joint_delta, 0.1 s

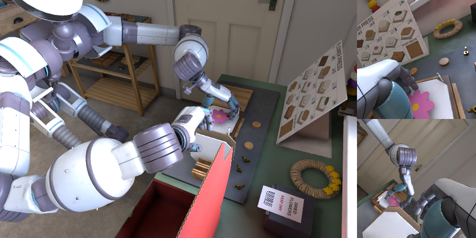R joints 107 46 -52 86 121 -71 -64, 814 -153 212, 18 42 -89, -9 91 40, 46, tips 21 25 153, 30 91 155, 5 91 154. L joints 109 39 -72 113 41 -100 85, 779 116 63, 3 0 -100, -92 -38 -3, 81, tips 21 -7 153, 30 -108 155, 6 -108 154. Torso joints 277. Base. Camera 1015 -611 740, -38 64 -67, 89 45 -7

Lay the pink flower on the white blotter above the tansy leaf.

R500500500500500500500499t500500500i500500500m500500500 L498500498500497503501496t500498500i500501500m500501500 B500500500
